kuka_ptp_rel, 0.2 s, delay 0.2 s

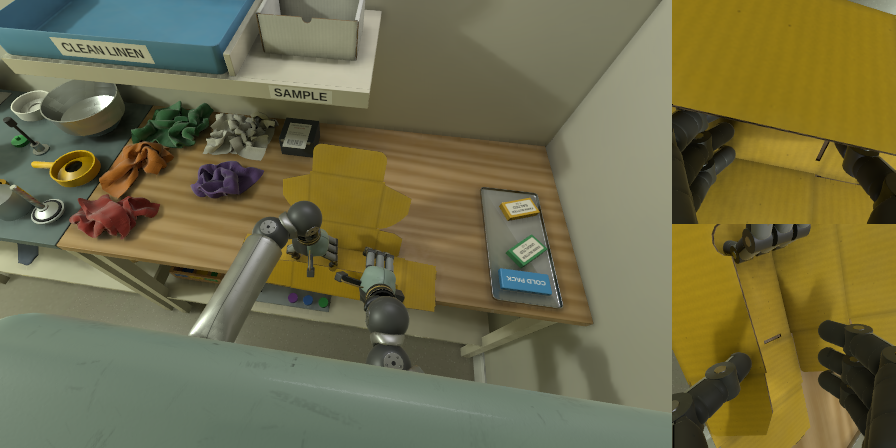R joints -16 9 -45 110 41 -44 11, 429 -31 91, 69 12 -71, 72 -19 67, 53, tips 0 -35 145, 23 35 146, 0 35 147, -23 35 147. L joints 5 2 -11 88 -40 -85 -32, 477 125 21, 10 -2 -100, -12 99 -3, 80, tips 0 50 145, 23 -48 146, 0 -48 147, -23 -48 147. Torso joints 903. Base. Head 8 59. Camera 115 10 814, 51 8 -86, 15 -99 0

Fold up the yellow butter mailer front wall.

R: PTP_REL {A1 -4.18, A2 3.43, A3 -0.26, A4 2.96, A5 -1.32, A6 2.55, A7 2.68}
R: GRIP(54.6)
R: SET_thumb({thumb_x 0.0, thumb_y -1.1, thumb_z 0.8})
L: PTP_REL {A1 0.04, A2 0.00, A3 -0.06, A4 -0.04, A5 0.04, A6 -0.01, A7 0.01}
L: GRIP(76.5)
